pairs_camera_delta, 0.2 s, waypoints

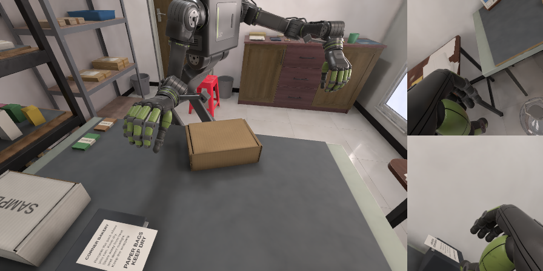R -117 21 405, -15 96 -24, -13 -26 -96, 45, tips 15 17 124, 21 77 125, 4 78 125, -12 78 121, -28 80 109. L 499 -198 740, 1 84 54, -1 -54 84, 24, tips 15 -28 124, 21 -67 125, 4 -67 125, -12 -67 122, -27 -69 109. Base. Camera 437, -1 -79 -61

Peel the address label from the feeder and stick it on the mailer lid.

R: position x=+77 y=+54 z=-47 rotation rx=+0.6 ry=+17.8 rz=+13.3 grip=+1 thumb thumb_x=+0 thumb_y=+0 thumb_z=+0 index index_x=+0 index_y=+0 index_z=+0 middle middle_x=+0 middle_y=-1 middle_z=+0 ring ring_x=+0 ring_y=+0 ring_z=+0 little little_x=+0 little_y=+0 little_z=+0 | L: position x=+1 y=+0 z=+1 rotation rx=+0.0 ry=-0.1 rz=+0.1 grip=+1 thumb thumb_x=+0 thumb_y=+0 thumb_z=+0 index index_x=+0 index_y=+0 index_z=+0 middle middle_x=+0 middle_y=+0 middle_z=+0 little little_x=+0 little_y=+0 little_z=+0 | base forward=+0 left=+0 turn_left=+0.0
